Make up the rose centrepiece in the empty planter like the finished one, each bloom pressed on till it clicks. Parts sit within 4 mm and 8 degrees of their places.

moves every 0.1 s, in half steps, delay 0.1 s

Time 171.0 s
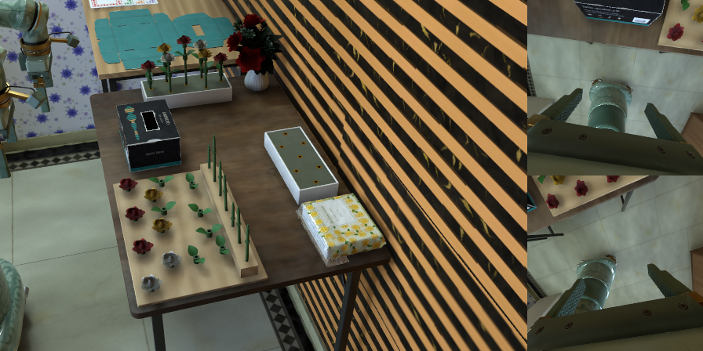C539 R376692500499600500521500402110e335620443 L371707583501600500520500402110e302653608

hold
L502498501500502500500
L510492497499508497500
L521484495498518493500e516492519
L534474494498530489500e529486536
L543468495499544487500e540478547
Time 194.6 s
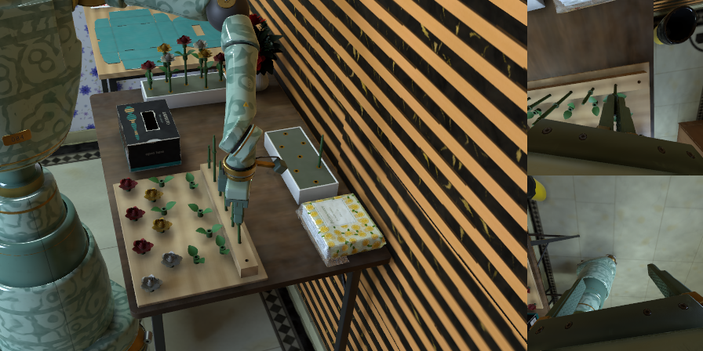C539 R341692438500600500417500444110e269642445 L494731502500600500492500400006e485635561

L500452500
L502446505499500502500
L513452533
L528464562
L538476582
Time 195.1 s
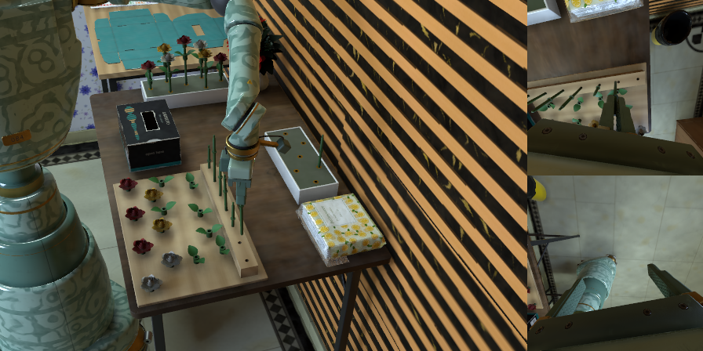C539 R341692437500600501417500444110e269642445 L496718506500600500492500400006e486629568

L542484593501500503500
L544490595
L544492595
L544494595
L544496595
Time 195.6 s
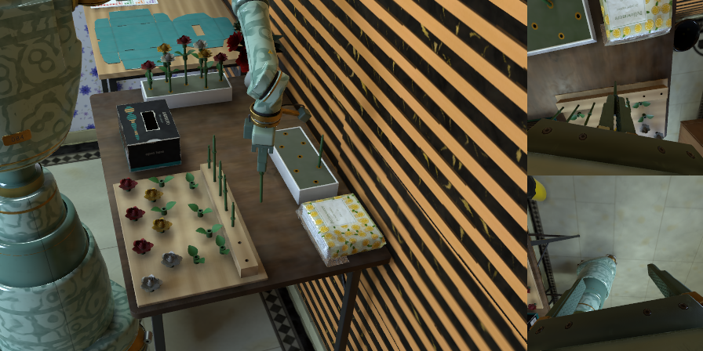C539 R341692438500600500417500444110e269642445 L507715531499600500492500400006e486628591

L544498595499500502500
L544498595
L544500595
L545500598502500501500
L545502596
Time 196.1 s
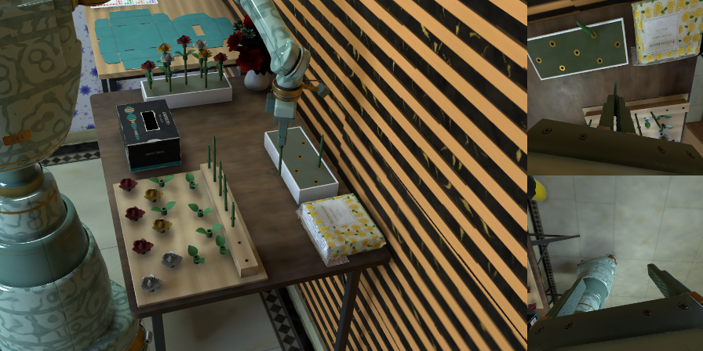C539 R341692438500600500417500444110e269642445 L519715557497600499492499400006e481629609

L544502593
L544504595
L544504595
L544506593500500500500
L543506591
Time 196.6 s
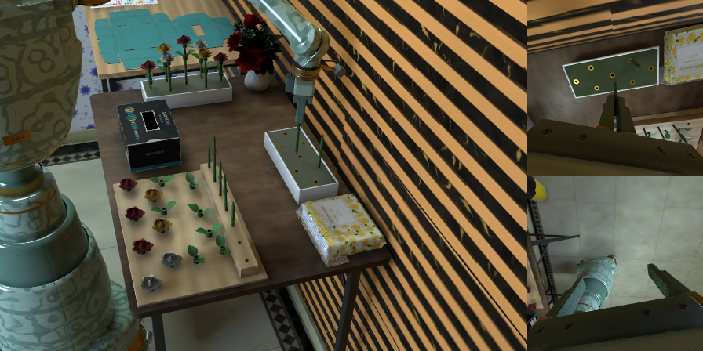C539 R341692438500600500417500444110e269642445 L531716583497600500492499400006e477630617

L534506575502500501500
L525506554
L513502528
L505500510
hold
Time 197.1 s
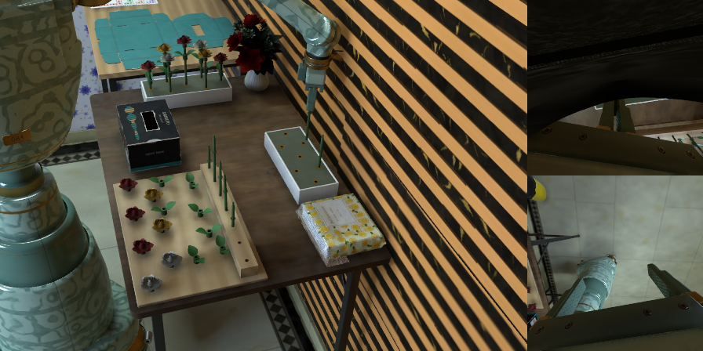C539 R341692438500600500417500444110e269642445 L538717598496600500492500400006e477631616

hold
L492504504
L486510508497500501500
L489512507
L495512502
L498514499
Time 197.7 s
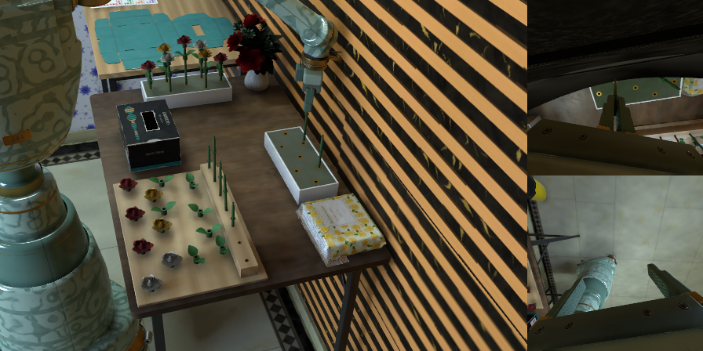C539 R341692438500600500417500444110e269642445 L536719599495600499492499400006e477631617

L500516500
hold
L500502500
hold
hold
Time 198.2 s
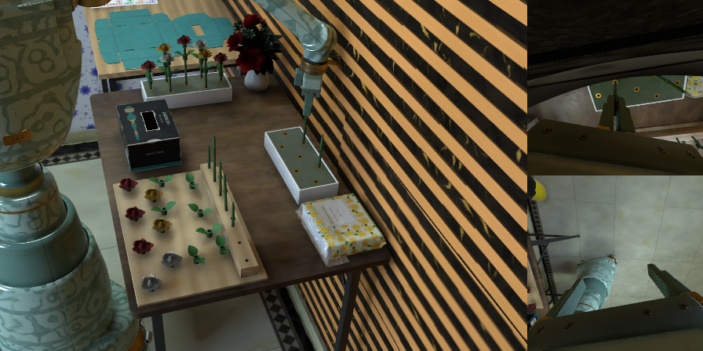C539 R341692438500600500417500444110e269642445 L536722599495600499492499400006e477631615

L500514500
L500530500
L500534500
L500530500
L499520502
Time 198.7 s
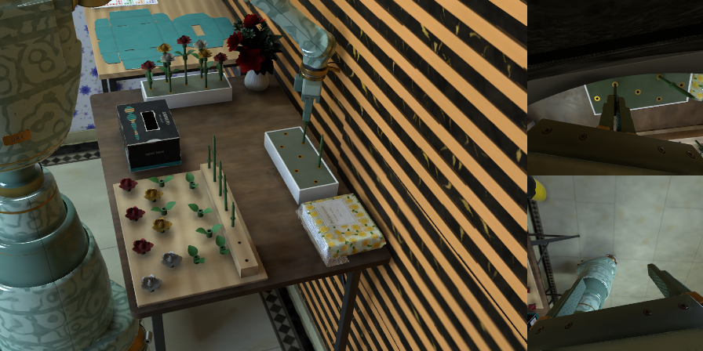C539 R341692438500600500417500444110e269642445 L536727599495600499491499400006e479633612

L500508500501500498516
hold
L499502502500500500500
hold
hold
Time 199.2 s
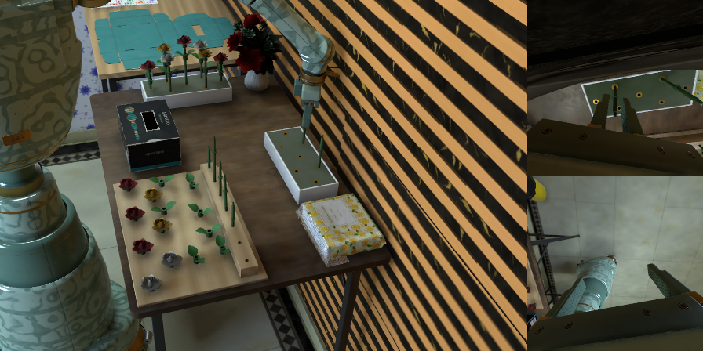C539 R341692438500600500417500444110e269642445 L536730599496600499492499400022e480634611

hold
hold
hold
hold
hold
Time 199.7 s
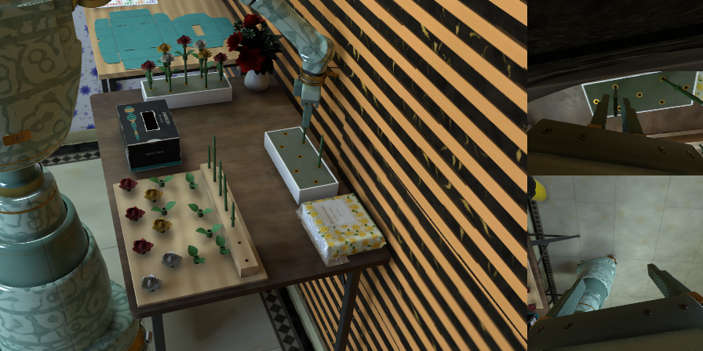C539 R341692438500600500417500444110e269642445 L536730599496600499491499400022e480634611

L500484500
L500468500
L498452499
L493444495500502500500
L471448481500512500500
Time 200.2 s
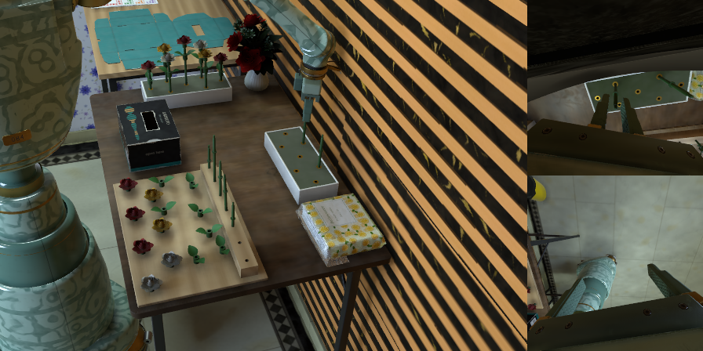C539 R341692438500600500417500444110e269642445 L536724599496600500491499400022e478632615

L446458463500522500500
L427468449500528500500
L417474441500532500500
L412480439500534500500
L408484438498534499500e479500526
